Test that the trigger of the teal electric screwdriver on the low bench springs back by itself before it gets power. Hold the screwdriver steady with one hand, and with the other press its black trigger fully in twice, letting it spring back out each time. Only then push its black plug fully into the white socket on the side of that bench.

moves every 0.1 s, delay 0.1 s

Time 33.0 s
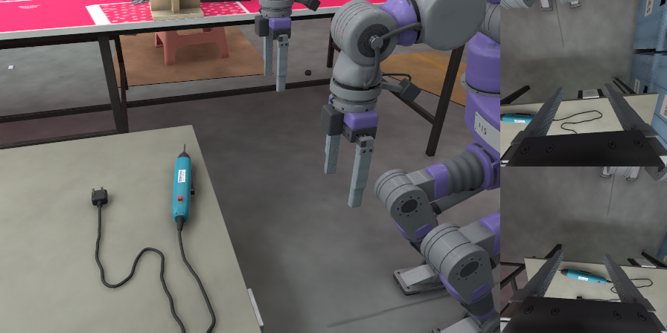C534 R511598475500600500527500404080e603489488 L535606388500600500527500404080e623491402

hold
R500503500 L500503500
R499510500e499509500 L499511500e498509499
R499518500e499517499 L499518500e498517499
R499521500e499520499 L499520500e499520499
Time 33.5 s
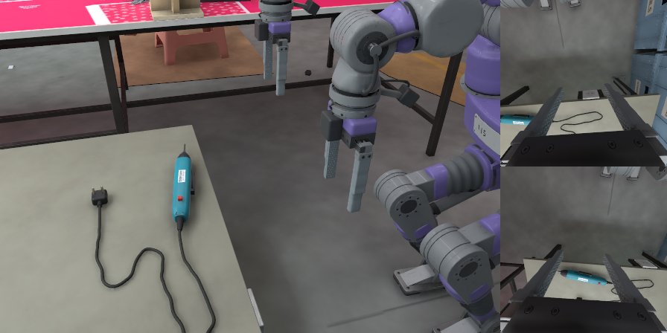C534 R511601475500600500527500404080e602491488 L535610388500600500527500404080e622493402

R501518500e500517500 L500518500e500517499
R501514500e500513500 L501515500e500513500
R500509500e500507500 L501509500e500508500
hold
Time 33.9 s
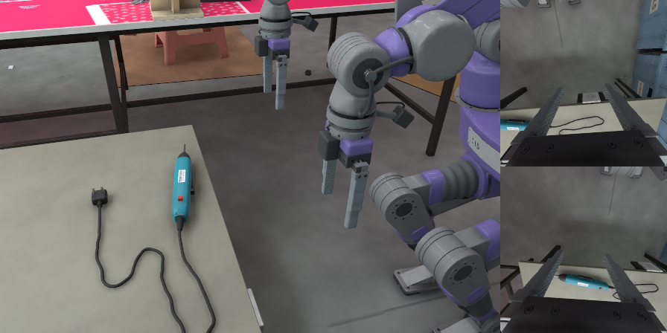C534 R511608474500600500527500404080e602498488 L535617388500600500527500404080e622501402

hold
R495503501499496501486 L495503507500500503460
R489507501497492502500 L489507514499501506460
R483511501495489503500 L484509521498501508460
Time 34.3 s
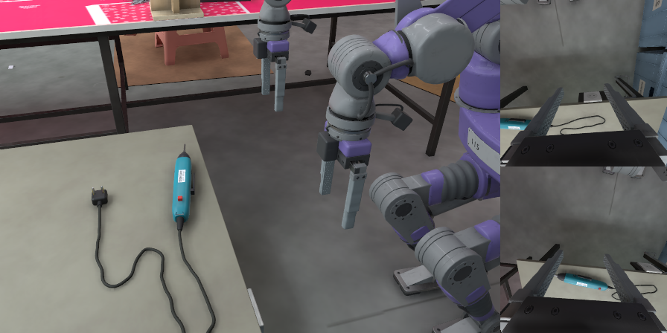C534 R509610475499600499531499405080e601499488 L534618390497600500527501404079e622501402

R479513502494486504500 L480511525498502510460
R476514502494484505500 L477513529498502512460
R476515502493483505500 L475514532498502513460
R476515502493484505500 L475514532498502513472
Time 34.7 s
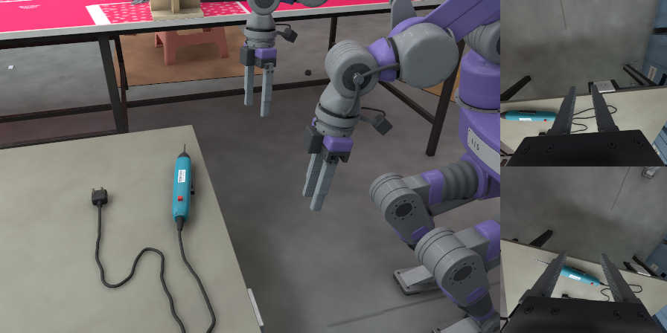C534 R500616475494599489552493415066e594503488 L524623402481598496524501403021e619502404

R476515502493484505500 L475514532498502513500
R476514502493483505500 L475514533498502513500
R476514502494483505500 L475514533498502513500
R477514502494484505500 L474513533498502514500
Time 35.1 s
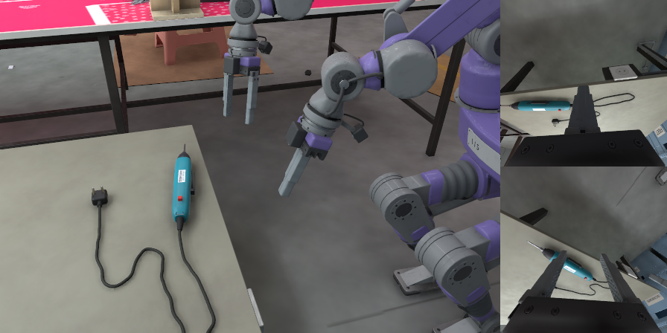C534 R489622476492597476572489432066e585509490 L513630416462592494521502402000e613506408

R477514501493484505500 L475513533498502514500
R476515502493483505500 L475513533498502513500
R476515502493483505500 L475513533498502513500
R477514502493484504500 L475513532498502513500
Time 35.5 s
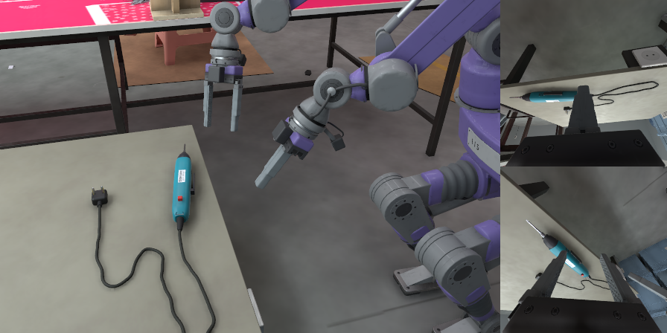C534 R479629477493593464588489454066e574519493 L501636431444582492518502402000e604513414

R478514502494484505500 L476513532498502513500
R478514502493484505500 L476513533497502513500
R477514502493484505500 L476512533497502513500
R477514503493484505500 L477512531498502513500
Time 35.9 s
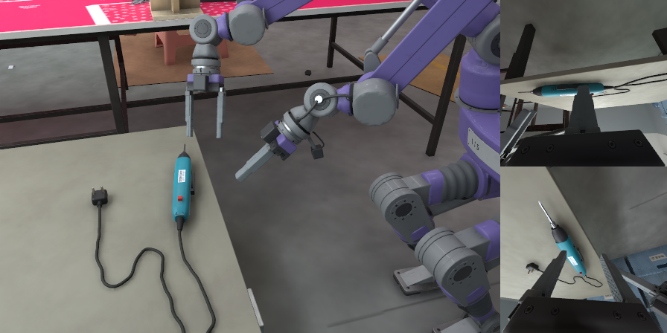C534 R469635477497588453597492478066e564532496 L490641445428569490514501401000e595524423

R479514502494484504500 L479511529499502512500
R481512502495486504500 L482509526499502510500
R483510502495488504500 L485508521498502508500
R487508502496491503500 L488506516499501507500
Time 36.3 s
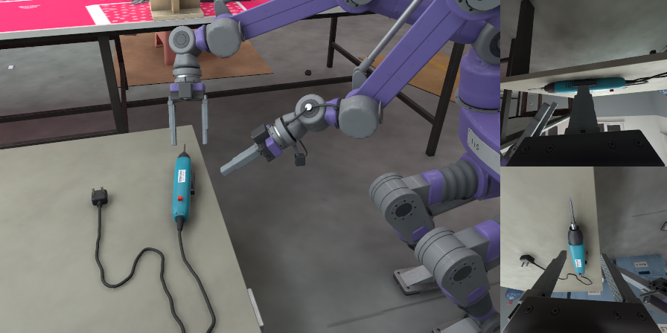C534 R459641478504584445600498504066e554557501 L480646458416554491511500401000e588539432

R491506501497494502500 L491504511499500505500
R496503500498497501500 L496502506
R499501500499499501500 L499500502500501501500
L500500500
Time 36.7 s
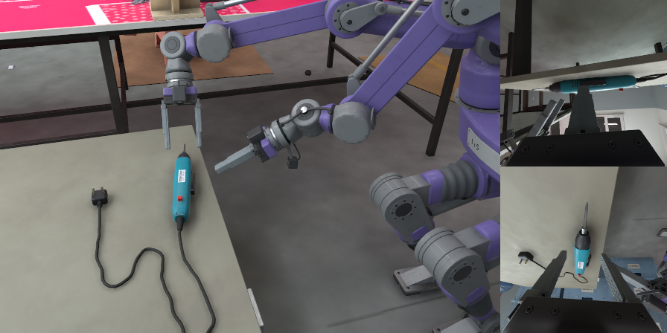C534 R456643479506582443599500510066e553566503 L478647461414550491511500401000e586543434

hold
hold
L500500500
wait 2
R500508494 L493504499
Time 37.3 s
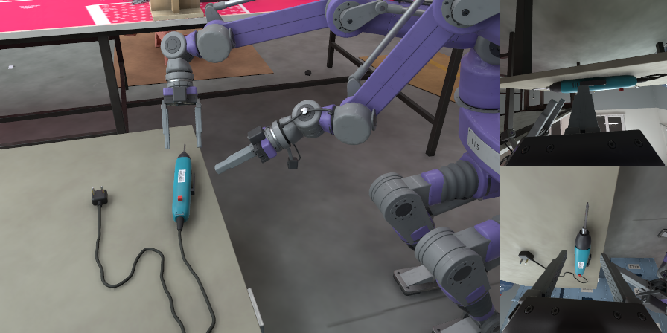C534 R456643479506582443599500510066e553566503 L478647461414550491510500400000e586543434

R501517488 L486509497
R500522484 L482511496
R500523483 L482511497
R500520485 L485510497
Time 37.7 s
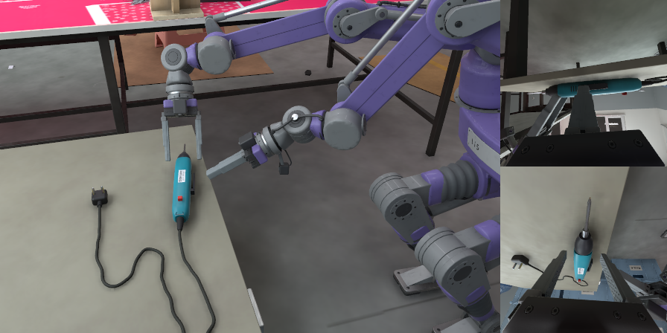C534 R456650473506582443599500510066e552569501 L471651460414550491510500401000e584547434

R500515490 L488508498
R500508495 L494504499
hold
hold
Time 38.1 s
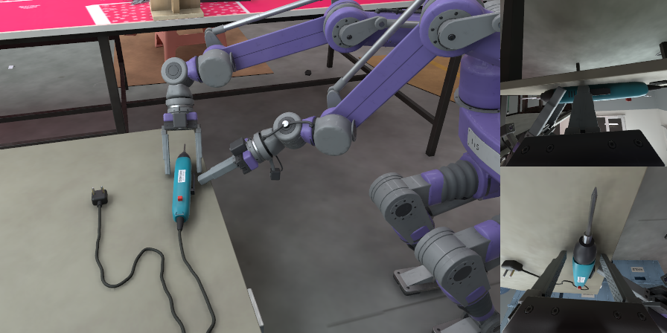C534 R456656469506582443599500510066e552573499 L467654459414550491510500400000e583552434

R501499500500500500460
R500500500500500500460
R500500500500500500460
R500500500500500500460
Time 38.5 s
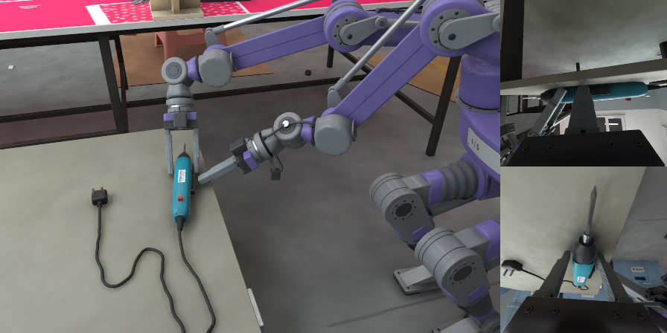C534 R457656469506582443599500510044e552573499 L467654459414550491510500400000e583552434

R500500500500500500460
hold
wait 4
L495500499
L491500499
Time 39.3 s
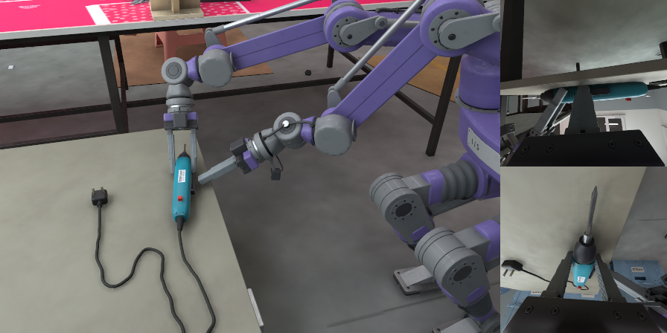C534 R457656469506582443599500510039e552573499 L467654459414550491510500400000e583552434

L492500499
L494500500
hold
hold
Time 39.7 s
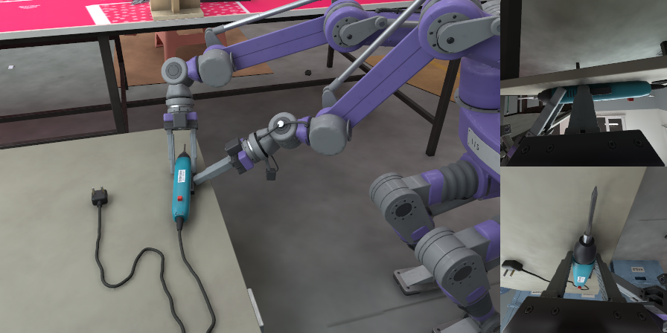C534 R456656469505582443600500510039e552573499 L464654459414550491510500400000e582554434

L498500499
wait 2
L505500500
L511500501
L509500501
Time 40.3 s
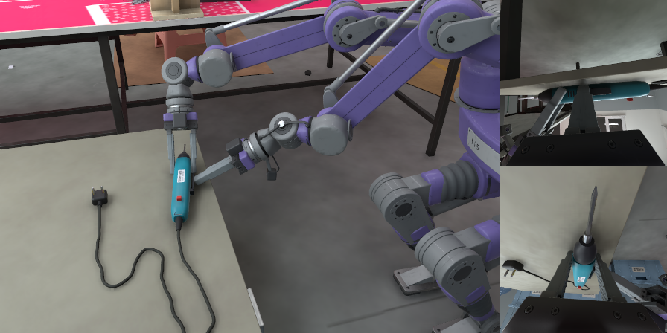C534 R456656469505582443600500510039e552573499 L467654459414550491510500400000e582552434

hold
hold
hold
L496500500
L492500499
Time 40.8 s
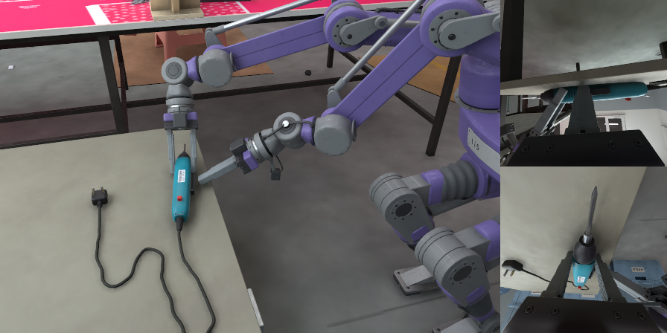C534 R456656469505582443600500510039e552573499 L467654459414550491510500400000e583552434

L491500499
L493500499
hold
hold
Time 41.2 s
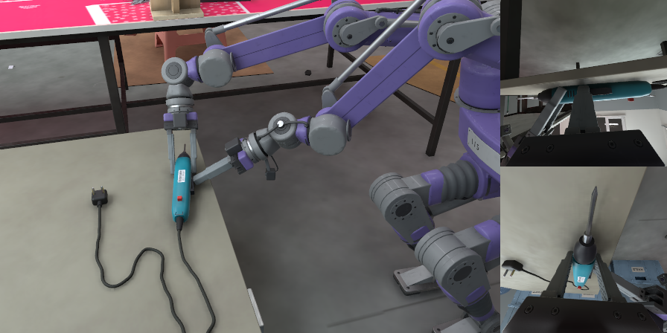C534 R456656469505582443600500510039e552573499 L464654459414550491510500400000e582554434

hold
L505500500
L511500501
L509500501
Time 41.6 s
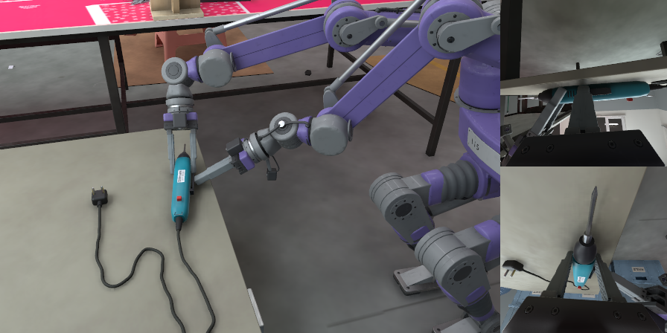C534 R456656469505582443600500510039e552573499 L466654459414550491510500400000e582553434

hold
hold
hold
R501500500500500500522
hold
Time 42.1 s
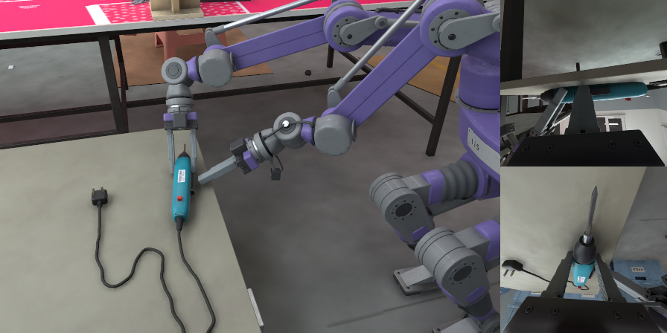C534 R456656469505582443600500510039e552573499 L467654459414550491510500400000e583552434

hold
hold
hold
hold
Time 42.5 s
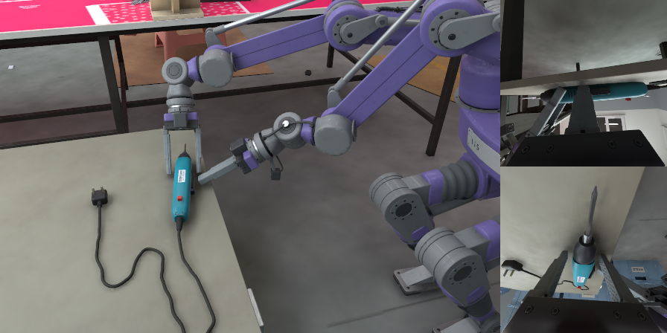C534 R457656469505582443600500510061e552572499 L468654459414550491510500400000e583552434

R499495503 L504496500
R499486509 L510488501
R497477515500501500464 L516479502
R494470517499504500500 L522473502
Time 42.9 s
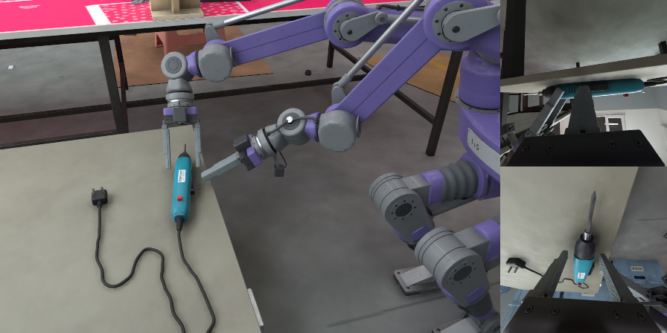C534 R456651472505582443600500510061e552571500 L471650460414550491510500400000e584549434

R490474510498509501500 L524470496498499501540
R487487497498514502500 L522470484494497502540
R484496488497516502500 L516477473490495503540
R483499485497517502500 L508486466487494504540
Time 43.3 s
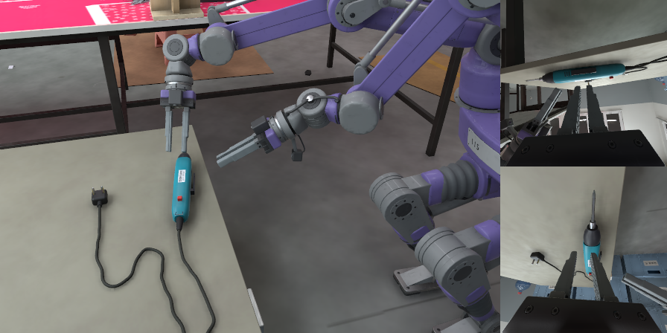C534 R451643474495580440600502494025e553562501 L480637455413548486513494401018e589536432

R483500485497517502500 L503491461486494505527
R483500485497517502500 L502492460485493505500
R484500486497517503500 L501493460485493505500
R484500486497518503500 L502493461486493505500
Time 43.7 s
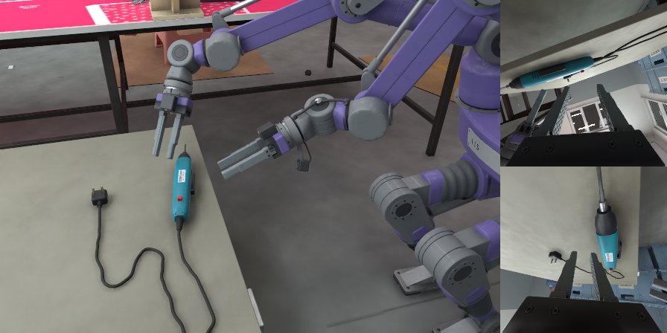C534 R444643467477577440595504468025e554557498 L482633438413537468523474406052e589534430

R484499486497518502500 L503492461486493505500
R483499486497517502500 L502492461485493505500
R484500486497517502500 L502492461485493505500
R484500487497517502500 L503492461486493505500
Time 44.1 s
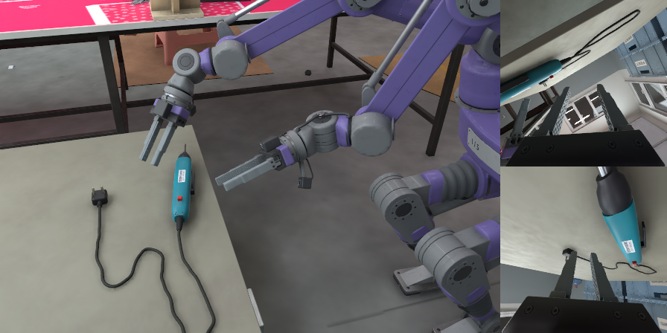C534 R437642461459573445583505444025e556552494 L484630421414521453535456417052e587538427

R484500487497517503500 L503491462486493505500
R484500487498517503500 L503491462485493505500
R484500487498517502500 L503492462485493505500
R484500487497517502500 L503491462486493505500
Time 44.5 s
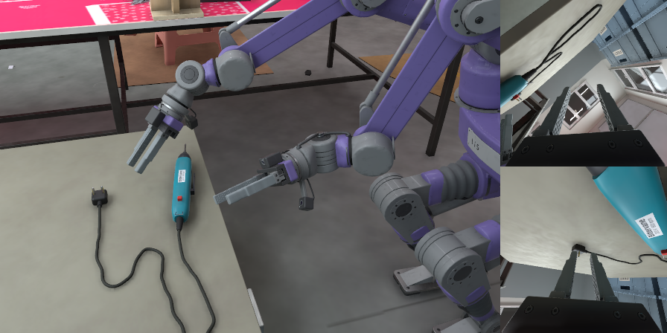C534 R430642455443569455565504424025e556551489 L485626404419503441546442433052e584543423

R485500487497517502500 L503491462486493505500
R486500488497517502500 L504491463486493505500
R486499489497516502500 L504492463486493505500
R488499491498514502500 L503492463485493506500
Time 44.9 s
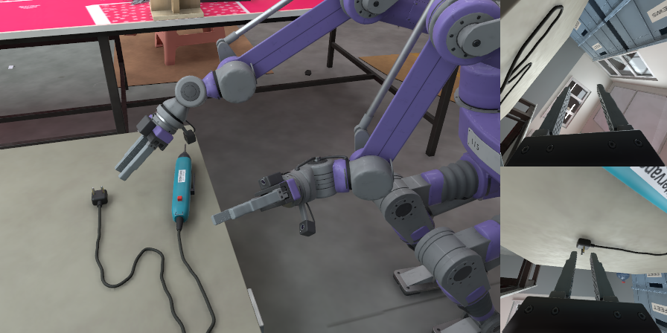C534 R423642449431566468543502410025e556553483 L487622387426484435557433452052e580550417

R491500493498511502500 L503491464486494505500
R493500494498508502500 L504491465486494505500
R496500497499506501500 L504492468487494505500
R498500498 L503494473489494504500
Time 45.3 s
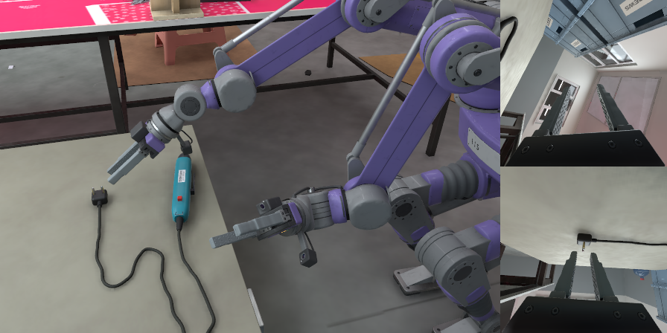C534 R419642446426563477529500404025e556556479 L489618371434464433566429473052e578558409

L502495478492496503500
L502496484494497502500
L501497490495498501500
L500499496
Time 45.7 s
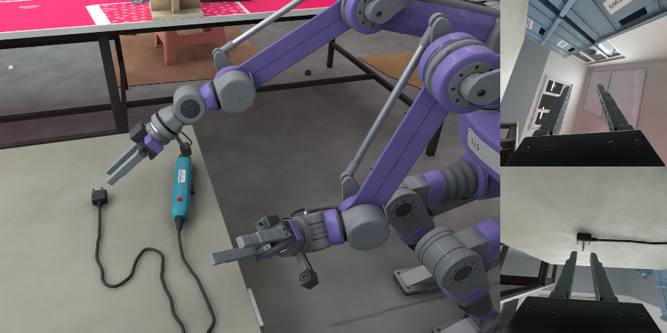C534 R419642446425563478528500404025e556557478 L490616362440454435569430486052e577563404

hold
hold
R494505498
R488510497
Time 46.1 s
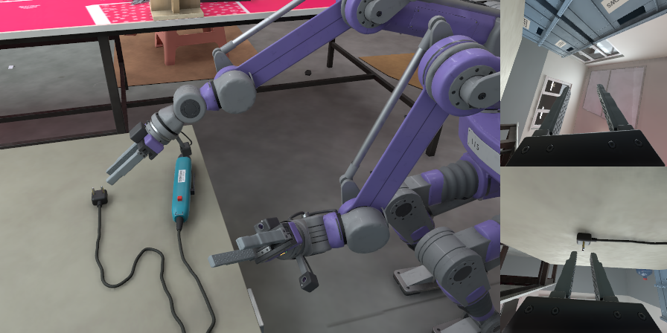C534 R419642446425563478528500404025e556557478 L490616362440453435570429487052e577564403

R484513496500500501500 L500500500
R484513496
R486511497500500501500
R490508498
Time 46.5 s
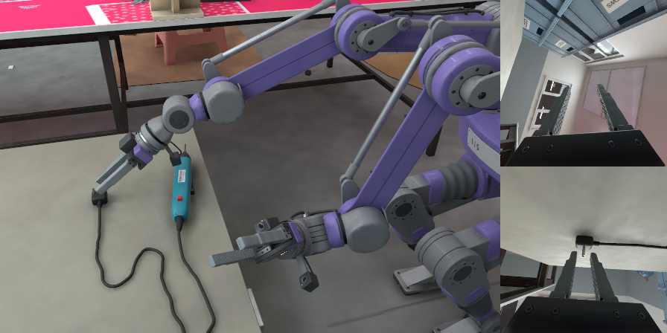C534 R412648444425562478528500404025e554570478 L490616362440453435570429487052e577564403

R495504499
hold
hold
R500500500500500500474
hold
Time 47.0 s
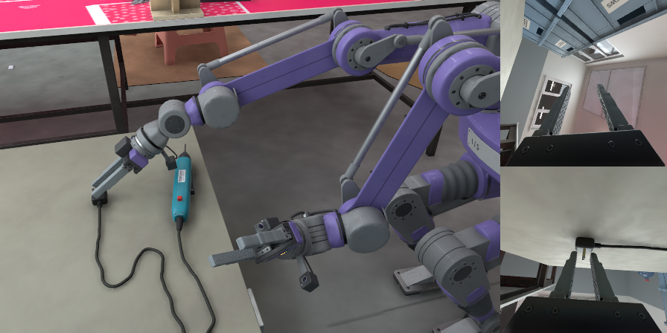C534 R410649444425562478528500404025e554579478 L490616362440453435570429487052e577564403

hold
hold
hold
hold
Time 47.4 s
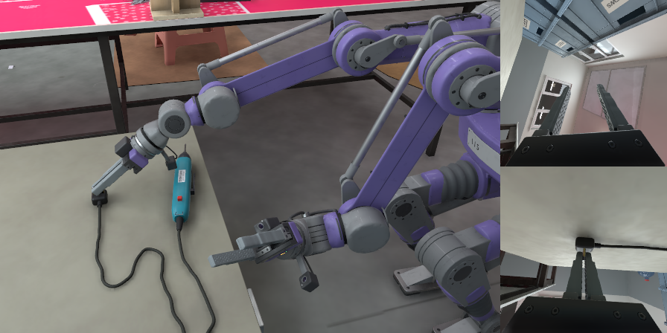C534 R410649444425562478528500404004e554579478 L490616362440453435570429487052e577564403

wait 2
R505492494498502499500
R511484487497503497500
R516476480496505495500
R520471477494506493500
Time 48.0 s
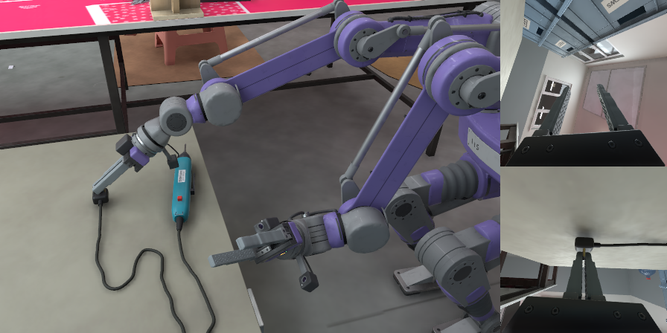C534 R412646441425563479525497403005e554572476 L490616362440453435570429487052e577564403

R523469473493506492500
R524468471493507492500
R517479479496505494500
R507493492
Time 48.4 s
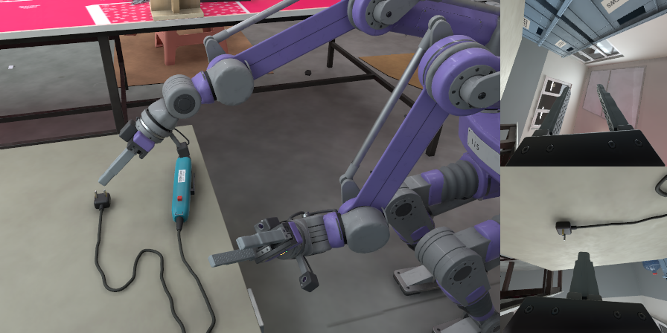C534 R422632429431569480514486402000e559554471 L490616362440453435570429487052e577564403

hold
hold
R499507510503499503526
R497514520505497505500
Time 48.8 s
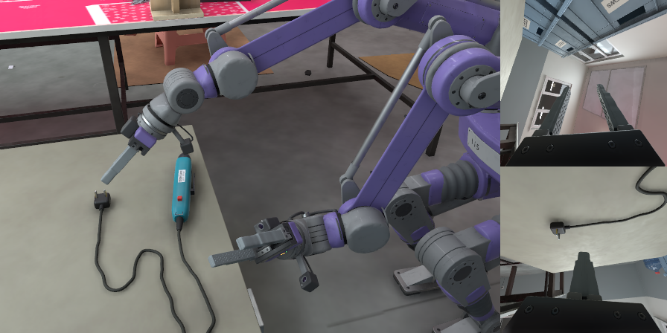C534 R424631428432570480513485402000e560552471 L490616362440453435570429487052e577564403

R495518526506496506500
R495520527507496507500
R497518523506497506500
R498514517505498505500
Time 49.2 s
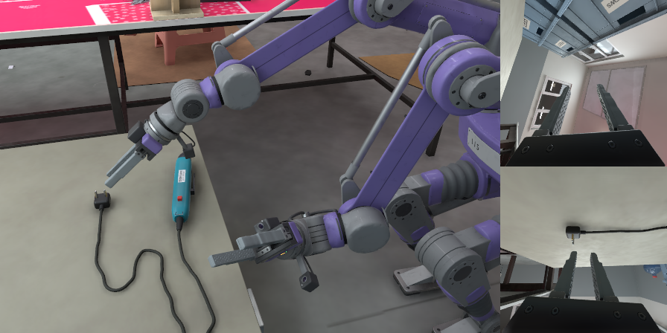C534 R422639439426565483519496402026e558554474 L490616362440453435570429487052e577564403

R498507509
R499502503
hold
hold
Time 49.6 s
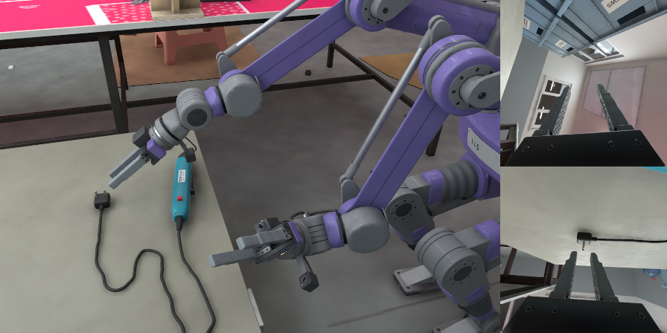C534 R421642442424563484521500402026e558555475 L490616362440453435570429487052e577564403

hold
R494505499
R488510498
R484513498
R483513497
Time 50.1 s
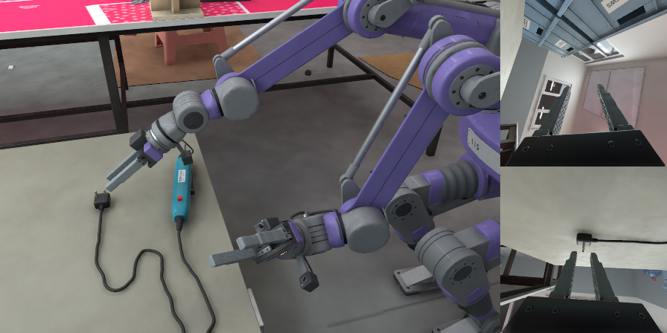C534 R419644442424563484521500402026e556559475 L490616362440453435570429487052e577564403

R485511497
R490509498
R495505500
hold
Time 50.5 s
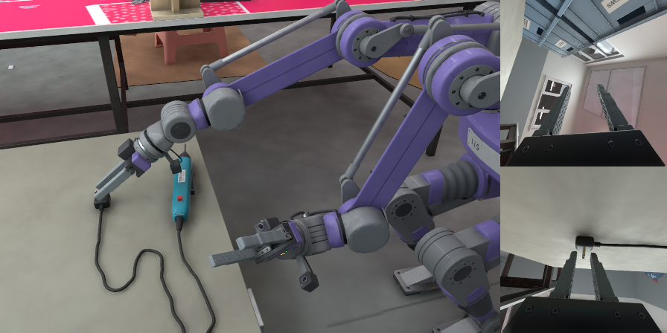C534 R413649441424563484521500402026e555574475 L490616362440453435570429487052e577564403

R500500500
R500500499500500500474
hold
R500500500
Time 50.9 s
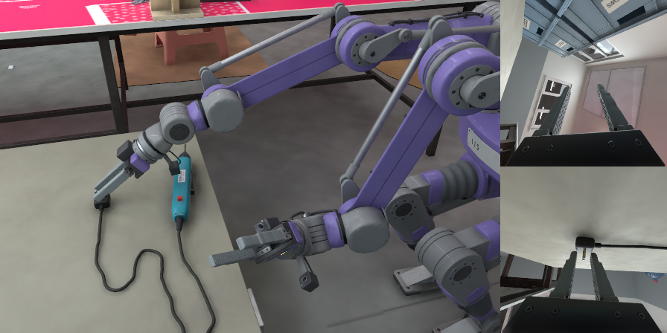C534 R412649440424563484521500402016e555576475 L490616362440453435570429487052e577564403

hold
hold
hold
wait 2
R506491493498501498500 L500499499499499500500
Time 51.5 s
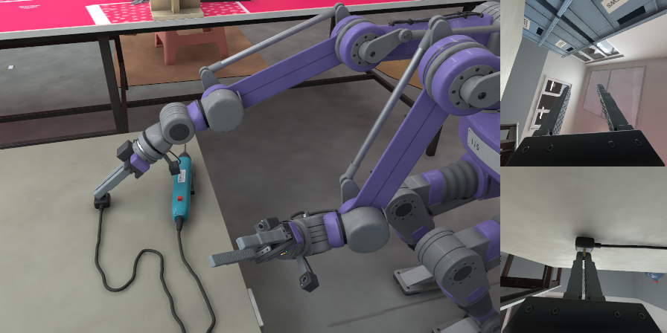C534 R412649441424563484521500402003e555576475 L490616362440453435570429487052e577564403

R512482486496503496500 L500498498498498500500
R518474479495504495500
R521468474494505493500
R524466471493507491500
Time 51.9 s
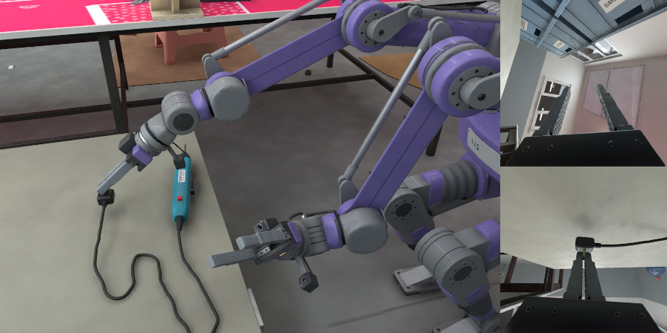C534 R418641434427567483516493402003e556564472 L490615361441452435570429489052e577564403

R526466469492507491500
R529470466491507491500
R531474463491508490500
R532479461490508489500
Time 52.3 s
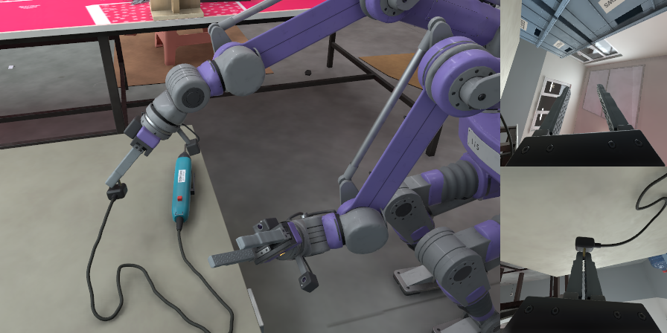C534 R431627419436574483502479402003e562549468 L490615361441452435570429489052e577564403

R533483460490508489500
R534487459490509489500
R534490458489509488500
R534490458489509488500
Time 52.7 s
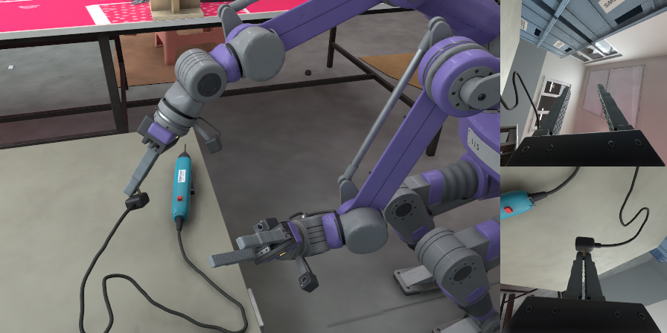C534 R446620402446582479484466407003e567541463 L490615361441452435570429489052e577564403

R535490458489509489500
R535490457489509489500
R535490458490509488500
R535490458490508488500
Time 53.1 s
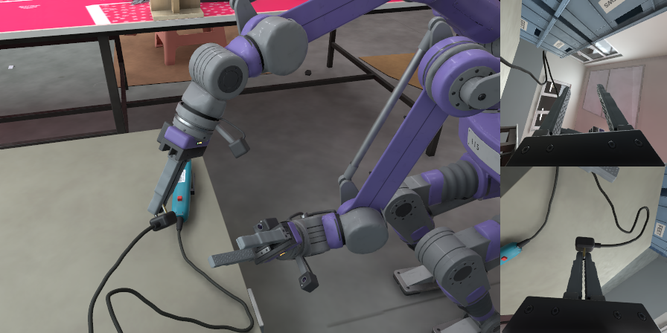C534 R461615383458586472465456417003e572538458 L490615361441452435570429489052e577564403

R534490458489508489500
R530491463490508490500
R525492469492507491500
R519493476494505493500
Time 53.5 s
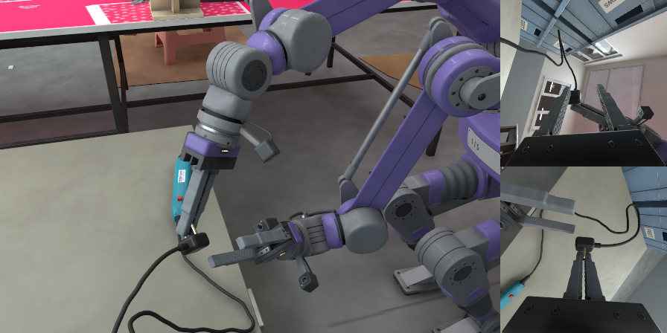C534 R476611366468588464447452430003e575537453 L490615361441452435570429489052e577564403

R514495482495503496500
R507498491497501498500
R502499497
hold
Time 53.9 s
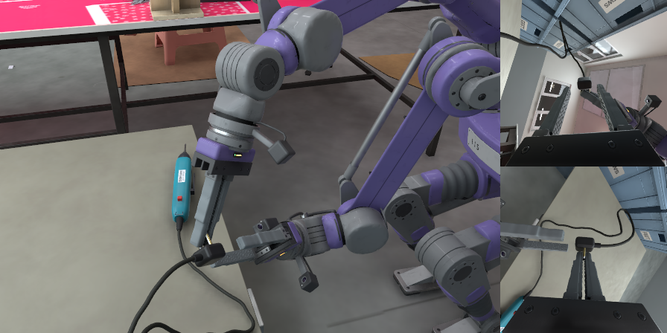C534 R481609360472588461442452435003e577537451 L490615361441452435570429489052e577564403

hold
hold
L496496496
L491493491
